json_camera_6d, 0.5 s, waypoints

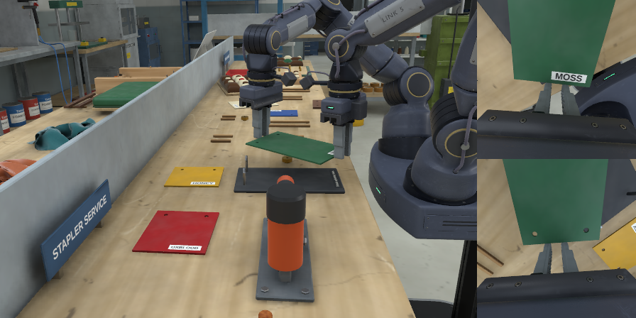R 56 -66 1087, 1 93 36, -67 27 -69, 16. L 223 -16 942, 4 95 32, 66 -26 70, 16. Base. Camera 388, -2 -94 -34
{"right": {"position": [0.056, -0.066, 1.087], "rotation": [0.742, 0.231, -0.629, -0.670, 0.272, -0.691], "gripper": 0.016}, "left": {"position": [0.223, -0.016, 0.942], "rotation": [-0.750, -0.182, 0.636, 0.661, -0.265, 0.703], "gripper": 0.016}, "base": [0.000, 0.000, 0.000]}

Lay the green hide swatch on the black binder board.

{"right": {"position": [0.034, -0.036, 1.008], "rotation": [0.981, 0.044, -0.190, -0.193, 0.341, -0.920], "gripper": 0.015}, "left": {"position": [0.240, -0.025, 0.962], "rotation": [-0.980, -0.043, 0.192, 0.195, -0.330, 0.923], "gripper": 0.016}, "base": [0.000, 0.000, 0.000]}
